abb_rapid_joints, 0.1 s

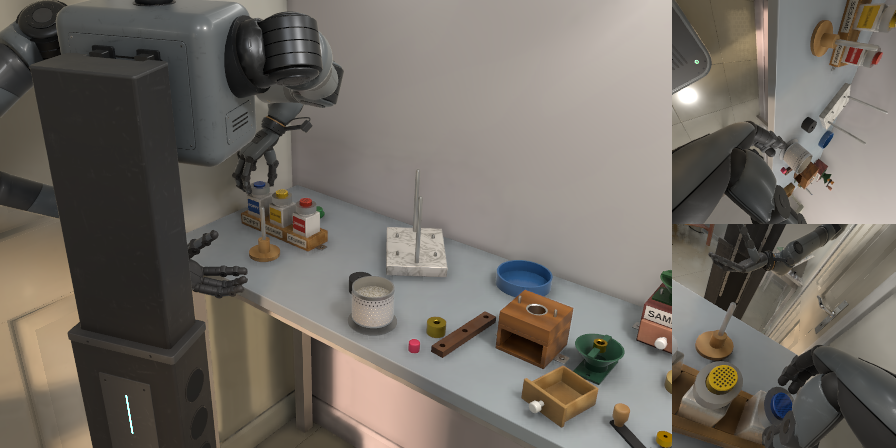R joints 66 5 -69 42 104 -84 -106, 515 63 110, -1 0 -100, -84 54 1, 53, tips 17 12 124, 27 81 125, 6 81 125, -13 40 66. L joints -57 30 -41 123 96 -31 42, 100 -67 143, 20 -91 35, -35 27 90, 96, tips 17 13 122, 29 -106 123, 6 -107 125, -18 -107 121. Torso joints 866. Base. Camera -967 -681 818, 84 30 -45, 34 -94 0
T_ROB_R: MoveAbsJ [66.0,5.3,-69.5,42.1,104.4,-83.7,-105.8], vmax, fine, tool0;
T_ROB_R: g_MoveTo 52.8;
T_ROB_R: Set_thumb [16.9,11.9,123.9];
T_ROB_R: Set_index [26.7,81.4,125.1];
T_ROB_R: Set_middle [5.6,80.9,124.7];
T_ROB_R: Set_ring [-13.1,40.1,66.5];
T_ROB_L: MoveAbsJ [-57.2,29.7,-41.2,123.4,95.6,-30.6,42.1], vmax, fine, tool0;
T_ROB_L: g_MoveTo 96.0;
T_ROB_L: Set_thumb [16.9,12.7,121.9];
T_ROB_L: Set_index [29.1,-106.0,123.5];
T_ROB_L: Set_middle [5.6,-106.9,124.6];
T_ROB_L: Set_ring [-18.0,-107.0,121.0];
Set_torso [866.3];
Set_base [0.0,0.0,0.0];

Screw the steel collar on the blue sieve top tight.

T_ROB_R: MoveAbsJ [65.7,5.8,-69.2,42.6,104.4,-82.7,-104.3], vmax, fine, tool0;
T_ROB_R: g_MoveTo 47.1;
T_ROB_R: Set_thumb [16.9,10.9,123.9];
T_ROB_R: Set_index [26.8,77.3,125.0];
T_ROB_R: Set_middle [5.6,75.9,124.7];
T_ROB_R: Set_ring [-13.1,40.1,66.6];
T_ROB_L: MoveAbsJ [-57.2,29.7,-41.3,123.4,95.5,-30.5,42.1], vmax, fine, tool0;
